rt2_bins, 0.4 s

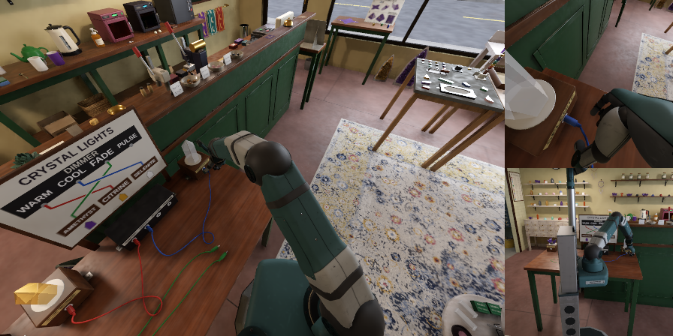R 484 532 871, -33 52 -79, 80 -28 -53, 35, tips 16 13 113, 15 82 114, 6 44 69. Base. Camera 14 193 1577, 60 16 -78, 25 -97 0

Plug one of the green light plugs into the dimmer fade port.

0 95 81 150 109 128 170 142 128 127 128 128 129 129 128 128 131 128 128 128
